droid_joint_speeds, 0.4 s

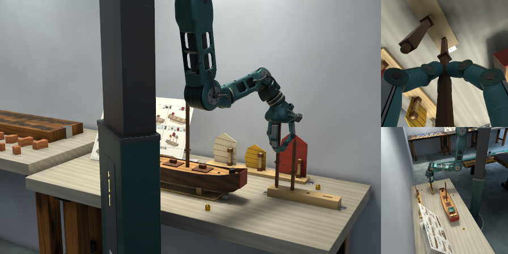R joints -19 1 100 -29 -72 -134, 432 69 913, 0 -1 -100, -91 42 -1, 7, tips 0 -11 153, 9 5 152, -12 7 152. Torso joints 833. Base. Camera -514 -1277 1377, 41 88 -24, 91 -42 0

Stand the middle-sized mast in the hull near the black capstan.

[-0.58, -0.11, 0.51, -0.20, -0.63, 0.29, 1.00, 0.000, 0.006, -0.002, -0.005, -0.004, -0.003, 0.004, -0.003, -0.002, 0.000, 0.000, 0.000, 0.000]
